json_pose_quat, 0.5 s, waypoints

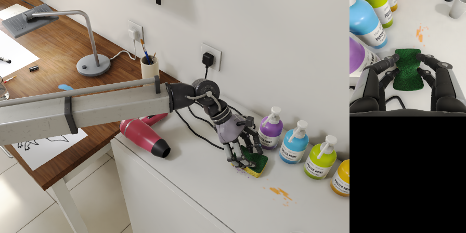R 113 -1019 837, -40 -56 -73, -81 58 0, 35, tips 19 -25 147, 18 26 147, -18 26 147, -18 -25 147. Camera -444 -778 1611, 69 -2 -73, -4 -100 -1
{"arm": {"position": [0.113, -1.019, 0.837], "rotation": [0.327, 0.426, -0.827, 0.168], "gripper": 0.035, "thumb": [0.019, -0.025, 0.147], "index": [0.018, 0.026, 0.147], "middle": [-0.018, 0.026, 0.147], "ring": [-0.018, -0.025, 0.147]}}

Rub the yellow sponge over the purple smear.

{"arm": {"position": [0.071, -0.999, 0.829], "rotation": [0.307, 0.430, -0.834, 0.158], "index": [0.018, 0.025, 0.146], "middle": [-0.018, 0.017, 0.145], "ring": [-0.018, -0.015, 0.144]}}
